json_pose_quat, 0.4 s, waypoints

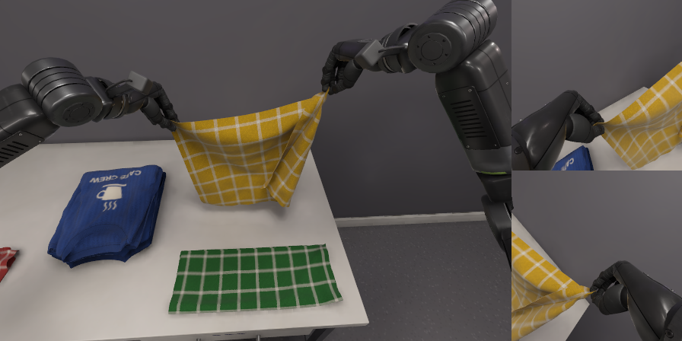R 546 -190 1252, 34 14 -93, 86 35 37, 0, tips 15 45 121, 21 55 125, 4 54 123, -13 52 122, -27 54 109. L 541 162 1183, 24 -32 -92, -96 9 -28, 0, tips 14 -37 125, 20 -51 126, 4 -48 126, -12 -47 122, -27 -49 109. Base. Head -3 45. Camera 74 -4 1484, 71 -4 -71, -5 -100 0
{"right": {"position": [0.546, -0.190, 1.252], "rotation": [0.104, 0.547, 0.816, 0.156], "gripper": 0.000, "thumb": [0.015, 0.045, 0.121], "index": [0.021, 0.055, 0.125], "middle": [0.004, 0.054, 0.123], "ring": [-0.013, 0.052, 0.122], "little": [-0.027, 0.054, 0.109]}, "left": {"position": [0.541, 0.162, 1.183], "rotation": [0.014, 0.644, -0.737, 0.203], "gripper": 0.000, "thumb": [0.014, -0.037, 0.125], "index": [0.020, -0.051, 0.126], "middle": [0.004, -0.048, 0.126], "ring": [-0.012, -0.047, 0.122], "little": [-0.027, -0.049, 0.109]}, "base": [0.000, 0.000, 0.000], "head": [-0.051, 0.780]}

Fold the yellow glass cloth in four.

{"right": {"position": [0.561, -0.199, 1.226], "rotation": [0.114, 0.634, 0.753, 0.135], "thumb": [0.017, 0.053, 0.118], "index": [0.020, 0.048, 0.122], "middle": [0.005, 0.054, 0.123], "ring": [-0.013, 0.051, 0.122]}, "left": {"position": [0.559, 0.162, 1.217], "rotation": [-0.097, 0.649, -0.741, 0.141], "thumb": [0.017, -0.060, 0.117], "index": [0.020, -0.040, 0.122], "middle": [0.005, -0.042, 0.123], "ring": [-0.012, -0.048, 0.122]}}
